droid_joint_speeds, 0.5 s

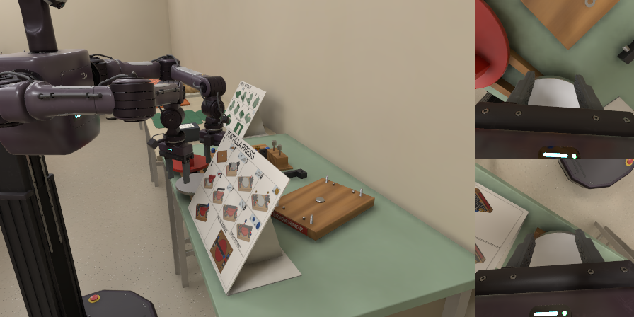R joints 91 3 -98 95 -82 0 123, 388 63 916, 0 0 -100, -86 51 0, 60. L joints 87 48 -95 96 -82 -3 18, 491 238 901, 0 0 -100, 87 -50 0, 59. Torso joints 738. Base. Camera 659 -979 1396, -6 93 -37, 100 6 -2

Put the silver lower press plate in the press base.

[-0.03, -0.03, -0.16, -0.05, 0.16, -0.03, -0.02, 0.45, -0.10, -0.03, -0.05, -0.05, 0.11, -0.07, -0.03, 0.46, 0.028, 0.000, 0.000, 0.000]
